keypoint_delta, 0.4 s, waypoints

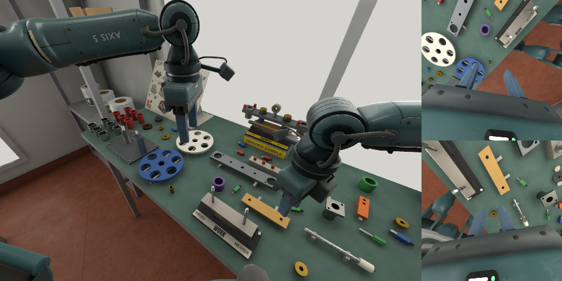R 173 332 206, -1 100 0, 84 1 54, 30. L -53 220 339, 0 100 0, -21 0 -98, 56. Base. Camera 481, 0 60 80, 100 0 0

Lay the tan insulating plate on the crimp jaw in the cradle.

R598509468495501511506501488 L573561476490501504513501497 B500500500
